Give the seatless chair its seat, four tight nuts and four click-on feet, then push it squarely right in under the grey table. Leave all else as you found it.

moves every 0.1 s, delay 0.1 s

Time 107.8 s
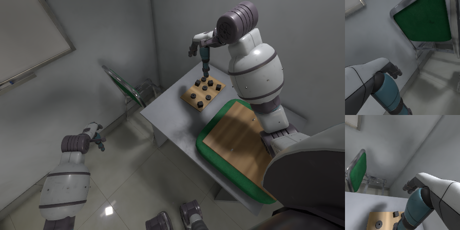C560 R528612381500600500463500593119t521486652i530630654m506630655e601630296 L392702324499600500537500407119t521514652i530370654m506370654e413646186 E479560

hold
R500500502t500503501i500497501m500496500 L501496500t500497501i500503501m500504500
R500499504500499500500t500507501i500493501m500493500 L502488499500501500500t500493501i500507501m500507500
R501498509500497500500t500510501i500490501m500490500 L504475499500503500500t500490501i500510501m500510500
R502498514500495500500t500511500i500490500m500490500 L506462498500505500500t500490500i500510500m500510500
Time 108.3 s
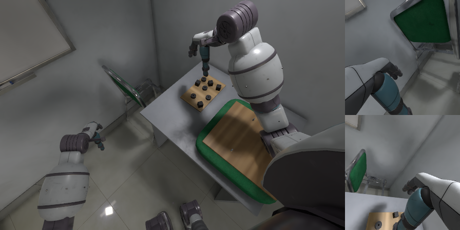C560 R528611382500600500462500593112t521492653i530623655m506625654e601630296 L392699324499600500536500407112t522508653i530377655m506375654e412646185 E479560

R502497518500494500500t500510500i500491500m500489500 L507452498500505500500t500490500i500509500m500511500
R502497520500494500500t500510500i500490500m500489500 L508447497500506499500t500490500i500510500m500511500
R501497520500494500500t500510500i500490500m500489500 L509445498500506499500t500489500i500510500m500511500
R501497520500494501500t500511500i500490500m500489500 L509444498499506499500t500489500i500510500m500511500
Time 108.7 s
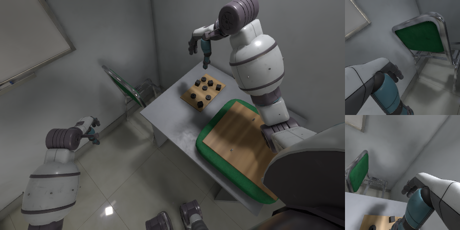C560 R529610389501600500455501589085t522505653i530610655m506611654e601627300 L395679323499600501529501404086t522495653i530390655m506389654e406643184 E479560

R501497520501493501500t500511500i500490500m500489500 L511445500499507499500t500489500i500510500m500511500
R502497521501493500500t500511500i500489500m500489500 L514446501499507499500t500490500i500511500m500511500
R502498520500494500500t500510500i500489500m500489500 L520449505500507499500t500490500i500511500m500511500
R502497520500494501500t500509500i500489500m500490500 L526451509500508500500t500491500i500511500m500511500
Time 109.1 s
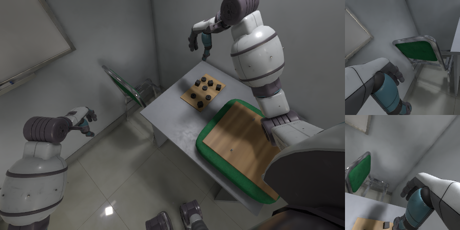C560 R529609398501600500446500584058t521518653i530597655m506597655e601623306 L401657323500600500520500402058t522482653i530403655m506403655e398640189 E479560

R502497520500493500500t500509500i500494500m500495500 L529453511499508500500t500491500i500506500m500505500
R502497521501493500500t500502500i500495500m500495500 L531454513499508500500t500502500i500502500m500501500
R501497520501494500500t500503500m500497500 L531456513500508499500t500492498i500508498m500504499
R501497519500495501500i500496499m500499499 L530459512500508499500t500499500i500502500m500502500
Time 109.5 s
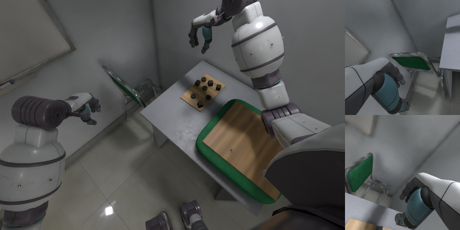C560 R530608406500600500438500579041t521526653i530588655m506588655e600619311 L413637328499600500508500400045t521476653i530411655m506410655e394638202 E479560

R501497515500495501500t501511498i500492498m500497499 L524466509500507499500t500496500m500502500
R501499510t500502500i500501500m500499500 L517476507499505500500t501492499i500505499m500503499
R501500505501498500500i500503501m500500501 L509487504t502480496i500514497m500507498
R500499502i500504501 L504495501500501499500t500501500i500499500m500500501
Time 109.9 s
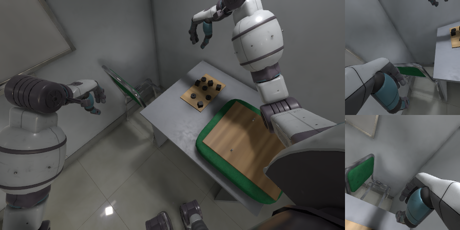C561 R530607412500600499434500575033t522532653i530584654m506586654e599616315 L422625331499600500500500400031t522467652i530417654m506415654e393636216 E479560

Li500493501m500497501
hold
hold
E509490
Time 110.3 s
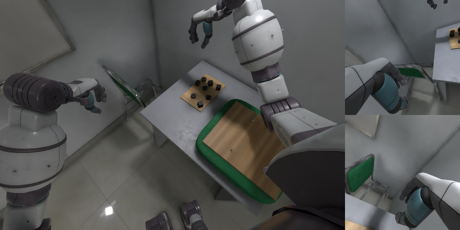C560 R530607412500600500433500574037t521529653i530587655m506587655e599616315 L423624331500600500500500400036t522470653i530414654m506413654e393636218 E479560

L500500501 E530465
E555435
E574414
E574413
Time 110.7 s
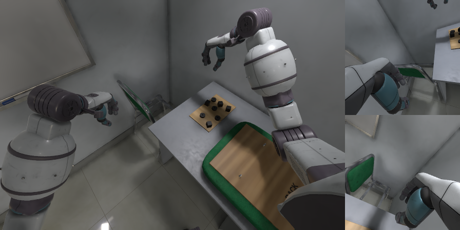C552 R554610404500600500444500583037t521529653i530587655m506587655e609619299 L436627338500600500486500401037t522471653i530414654m506413654e392639230 E486551

E556435
hold
hold
hold
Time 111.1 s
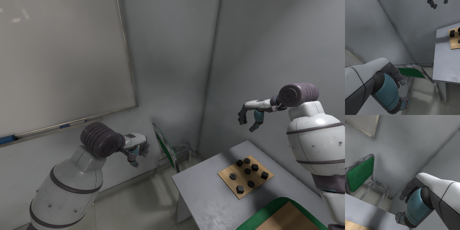C536 R592616384500600500464500593037t521529653i530587655m506587655e622625269 L463633347500600500464500407037t522471653i530414654m506413654e395645251 E500536

hold
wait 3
B499501498
B498504493
B496509486
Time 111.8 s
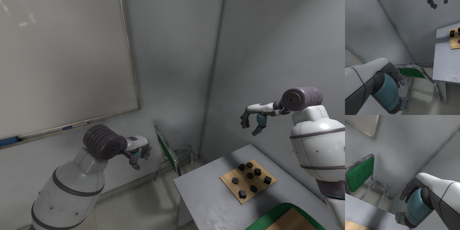C536 R594616383500600500465500594037t521529653i530587655m506587655e623625268 L464634347500600500463500407037t522471653i530414654m506413654e395645252 E500535

B493513478
B491517471
B489521465
B488525459
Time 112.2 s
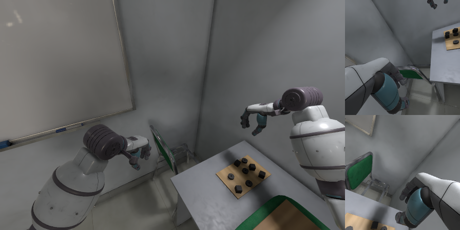C536 R594616383500600500465500594037t521529653i530587655m506587655e623625268 L464634347500600500463500407037t522471653i530414654m506413654e395645252 E500535

B486528454
B485531449
B484534445
B483537440
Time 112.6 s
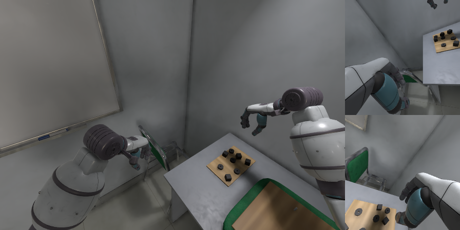C536 R594616383500600500465500594037t521529653i530587655m506587655e622625268 L464634347500600500463500407037t522471653i530414654m506413654e395645252 E500535

B482539437
B482540435
B481540434
B481541432
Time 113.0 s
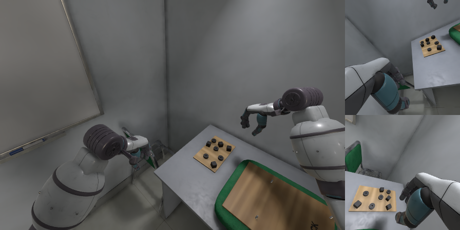C536 R594616383500600500465500594037t521529653i530587655m506587655e622625268 L464634348500600500463500407037t522471653i530414654m506413654e395645253 E500535

B481541432
B481541433
B481540435
B482539436
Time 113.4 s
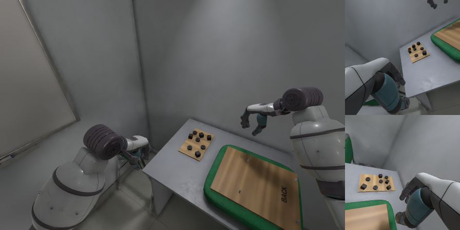C536 R594616384500600500465500594037t521529653i530587655m506587655e622625268 L464634348500600500463500407037t522471653i530414654m506413654e395645253 E500535

B483537439
B484535443
B485532447
B486529452
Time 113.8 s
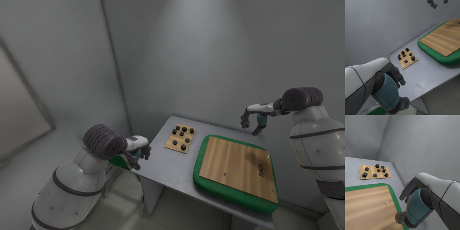C536 R594616384500600500465499594037t521529653i530587655m506587655e623625268 L464634348500600500463500407037t522471653i530414654m506413654e395645253 E500535

B487526457
B489523463
B491519469
B492514476
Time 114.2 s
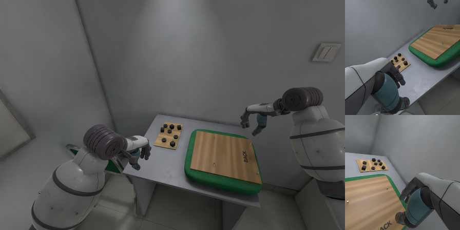C536 R594616384500600500465499594037t521529653i530587655m506587655e623625269 L464633348500600500463500407037t522471653i530414654m506413654e395645253 E500535

B494510482
B497506489
hold
hold
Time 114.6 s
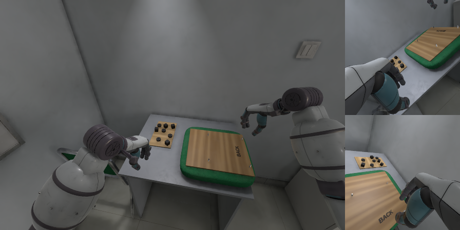C536 R594616384500600500465500594037t521529653i530587655m506587655e623625269 L464633348500600500463500407037t522471653i530414654m506413654e395645253 E500535

hold
hold
hold
R501501501t500502500i500499500m500499500 L505500501500501500500i500499500
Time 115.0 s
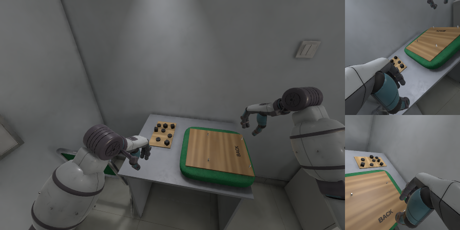C536 R594616383500600500465500594037t521529653i530587655m506587655e622625268 L464634347500600500463500407037t522471653i530414654m506413654e395645252 E500535

R502504504500499500500 L511501503500502500500t500497500i500503500m500504500
R504508509t500508499i500495499m500497499 L521502506500503500500t500496500i500502500m500501500
R506511512500498500500t500502500i500498500m500498500 L529503508500504500500t501484497i500509498m500504499
R507513513500498500500t500504499i500497499 L535503510500505500500t500500501i500501500m500501500
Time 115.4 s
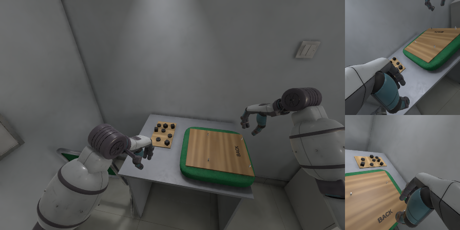C536 R595618385500600500464500593032t522532653i530585655m506585654e623625269 L469634349500600500461500408033t522468653i530415654m506416654e398645255 E500535

R508514513500498500500t501510498i500493499m500496499 L536504510500505500500t500497500i500502500m500502500
R507514514500498500500t500498500i500500501m500499500 L537503510501505500500t501488497i500508499m500506499
R507513514501498500500i500502501 L537503509501505500500t500501500i500499500m500499500
R507513514501498500500 L538503510500505499500t499507501i500496501m500498500
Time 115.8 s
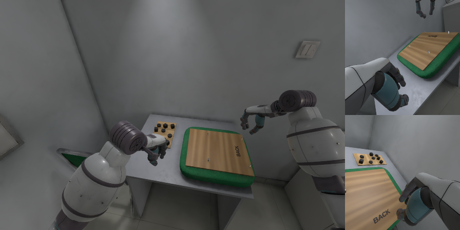C536 R597623391500600499461501592021t522539652i530579654m506582654e622624271 L483636353500600500454500411020t522460652i530421654m506419654e407646263 E500535

R508513514501497500500 L538504510500505499500m500497501
R508513514 L538504510500505500500
R508514514500498500500 L537503510501506500500
R508514514500498500500 L537503510501506499500
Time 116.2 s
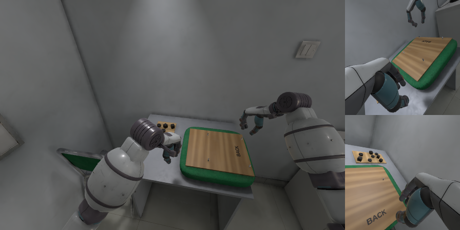C536 R600629397500600500458500591030t521533653i530583655m506583654e621623273 L499637357500600499448499415029t521466653i530417654m506417654e417645270 E500535

R507513514501498500500 L537503510500505499500
R507513514501498500500 L538503509500505499500e513489521
R507513514500498500500 L537503509501505500500e506485524
R507513514500498500500 L536504510501505500500e501481527
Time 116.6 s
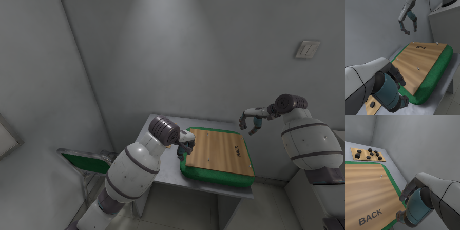C536 R603635403500600500455500589030t521533653i530583655m506583654e619622276 L515639361500600499441499419030t521467653i530417654m506417654e426643278 E500535

R506514513501498499500 L537504510500506499500e506482526
R506516512501498499500 L536504510500506499500e505479527
R506516510500498500500 L536505509500505499500e509482523
R505517508 L533510509500504499500e515489515
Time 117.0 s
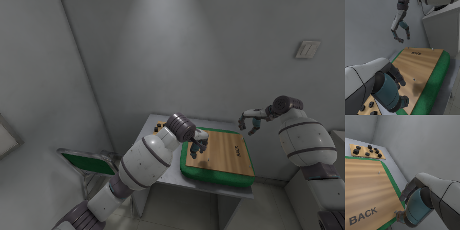C536 R606641408500600500452500588030t521533653i530583655m506583654e617620280 L530640366499600500435499424030t521467653i530417654m506417654e428634289 E500535

R504519505501499500500 L531515508500504499500
R503520504 L527520507501504499500
R502517504 L522522506501503499500
R501512503 L515520504500502499500
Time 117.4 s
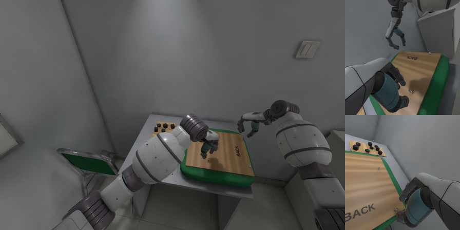C536 R608648411500600500451499587030t521533653i530583655m506583654e616621281 L543646370500600500431499428030t521467653i530417654m506417654e436631294 E500535

R500508502 L509514502
L504506501501501499500
R500501500
R500499500500499500500
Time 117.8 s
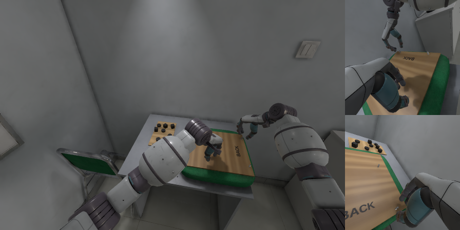C536 R608652412500600501451499587030t521533653i530583655m506583654e615621281 L548652371500600499429500429030t521467653i530417654m506417654e439633293 E500535

R500500500 L500500500500500500500
hold
L500500500
hold
